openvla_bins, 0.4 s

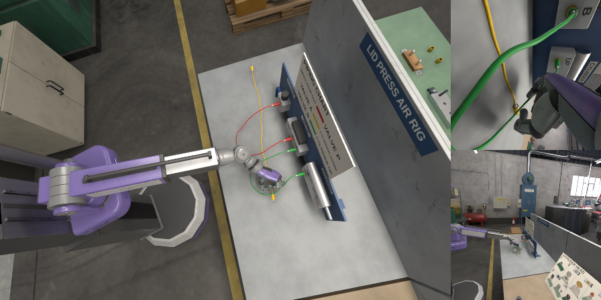R 209 180 919, 17 93 33, 98 -13 -13, 10, tips 17 27 104, 18 68 105, 7 36 87, -8 32 78, -18 32 70. Base. Camera 980, -16 -30 -94

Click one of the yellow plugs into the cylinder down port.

132 151 135 128 127 126 28 128 128 128 128 128 128 128 128 128 128 128 128 128 128 128 128 128 128
